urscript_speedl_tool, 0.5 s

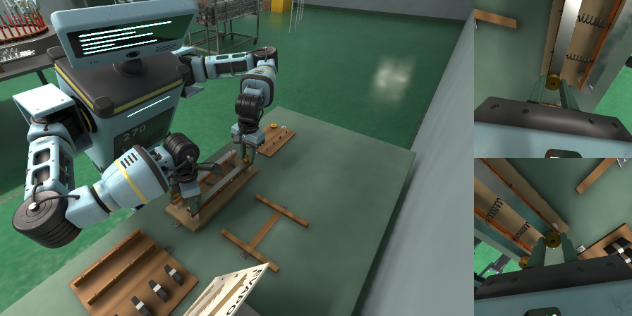R -148 596 489, -1 100 0, 35 0 -94, 29. L 27 595 709, -1 100 0, -78 0 63, 28. Base. Camera 674, -1 65 76, 100 2 0

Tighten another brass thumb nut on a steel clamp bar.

speedl(in_tool([0.000, 0.000, 0.000, 0.01, 0.00, 2.11]), a=5) # right
rq_move(196) # right
speedl(in_tool([0.001, -0.001, 0.000, 0.01, 0.00, 2.11]), a=5) # left
rq_move(196) # left
set_base([0.000, 0.000, 0.000])
